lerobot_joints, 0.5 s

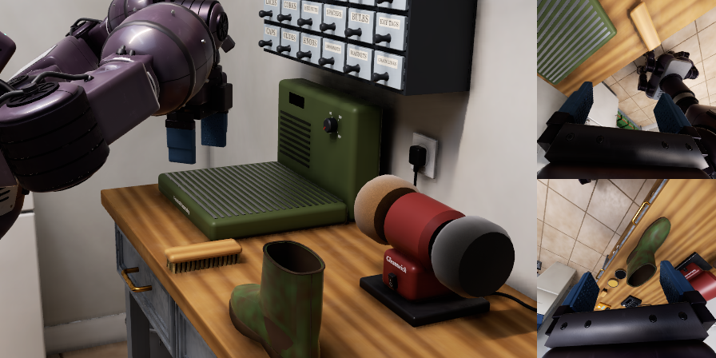R joints 117 31 -61 97 -75 103 -86, 521 94 327, 0 0 -100, 0 100 0, 94. L joints -55 82 102 133 120 -108 31, 302 455 332, 0 0 -100, 0 -100 0, 94. Torso joints 180. Camera 1011 -911 614, -34 90 -29, 93 36 1
{"right_j1.pos": 116.9, "right_j2.pos": 31.1, "right_j3.pos": -61.1, "right_j4.pos": 96.8, "right_j5.pos": -75.2, "right_j6.pos": 102.8, "right_j7.pos": -85.7, "right_grip.pos": 100, "left_j1.pos": -55.4, "left_j2.pos": 81.6, "left_j3.pos": 101.6, "left_j4.pos": 133.4, "left_j5.pos": 120.1, "left_j6.pos": -108.1, "left_j7.pos": 31.0, "left_grip.pos": 100, "t1.pos": 179.8}

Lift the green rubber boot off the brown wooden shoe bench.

{"right_j1.pos": 117.1, "right_j2.pos": 32.4, "right_j3.pos": -64.0, "right_j4.pos": 94.7, "right_j5.pos": -73.3, "right_j6.pos": 99.6, "right_j7.pos": -85.0, "right_grip.pos": 100, "left_j1.pos": -55.4, "left_j2.pos": 81.6, "left_j3.pos": 101.6, "left_j4.pos": 133.4, "left_j5.pos": 120.1, "left_j6.pos": -108.1, "left_j7.pos": 31.0, "left_grip.pos": 100, "t1.pos": 179.8}
